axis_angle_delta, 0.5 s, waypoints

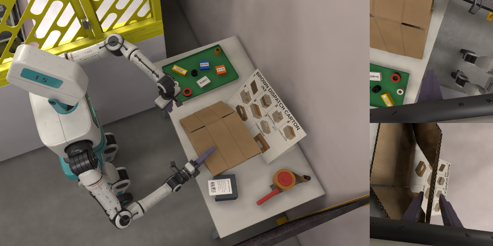R 610 -316 122, 95 32 1, -1 0 100, 43. L 485 -61 226, 0 0 -100, -90 -44 0, 0. Base. Camera 311 -718 1664, 14 36 -92, 92 -39 -1

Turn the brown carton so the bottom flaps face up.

right position: 4.5 1.5 0.0; rotation: -0.42 0.91 -0.06 0.4
left position: 0.0 0.0 0.0; rotation: -0.54 0.84 0.06 0.1; gripper: 0.0
base: 0.0 0.0 0.0
